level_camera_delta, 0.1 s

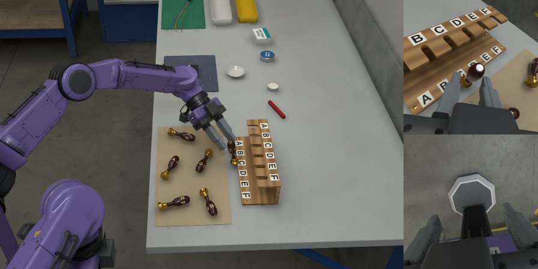R -183 758 433, 0 100 0, 1 0 -100, 94. L 72 947 986, 58 56 -59, -71 -1 -70, 31. Base. Camera 1867, 0 68 73, 100 0 0

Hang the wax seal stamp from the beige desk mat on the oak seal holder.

R500500500 L504499496 B500500500
